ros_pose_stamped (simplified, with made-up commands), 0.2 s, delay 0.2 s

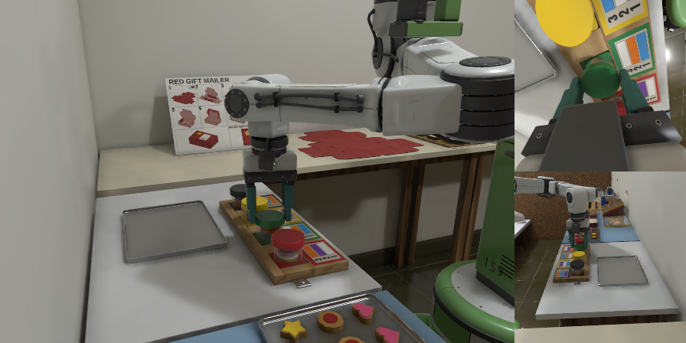R 648 109 66, -1 0 -100, -100 9 1, 57. Base. Camera 811 800 372, -19 -94 -30, -98 20 -1
pose: {position: {x: 0.6482, y: 0.1089, z: 0.0662}, orientation: {x: 0.674, y: -0.739, z: -0.003, w: 0.001}}
gripper: {position: 0.0574}
base: {forward: 0.0000, left: 0.0000, turn_left: 0.000}

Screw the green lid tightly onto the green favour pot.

pose: {position: {x: 0.6483, y: 0.1089, z: 0.0658}, orientation: {x: 0.386, y: -0.923, z: -0.004, w: 0.000}}
gripper: {position: 0.0557}
base: {forward: 0.0001, left: -0.0001, turn_left: 0.000}
